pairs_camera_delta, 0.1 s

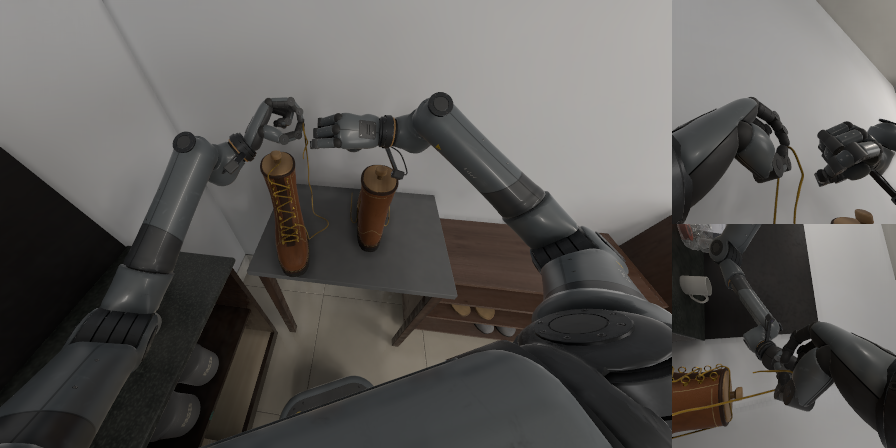R -41 -184 509, -81 -10 58, -59 13 -80, 4, tips 17 32 108, 25 60 109, 6 44 75, -13 40 67. L -72 -233 508, 96 -6 28, -3 96 28, 0, tips 16 -38 109, 24 -49 108, 6 -44 65, -13 -42 58. Base. Camera 630, 0 -65 -76

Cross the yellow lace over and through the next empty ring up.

R: position x=+0 y=+0 z=+0 grip=-1 thumb thumb_x=+0 thumb_y=+0 thumb_z=+0 index index_x=+0 index_y=+0 index_z=+0 middle middle_x=+0 middle_y=+0 middle_z=-1 ring ring_x=+0 ring_y=+0 ring_z=+0 | L: thumb thumb_x=+2 thumb_y=-6 thumb_z=-3 index index_x=+0 index_y=+3 index_z=-2 middle middle_x=+0 middle_y=+0 middle_z=+0 ring ring_x=+0 ring_y=+0 ring_z=+0 | base forward=+0 left=+0 turn_left=+0.0
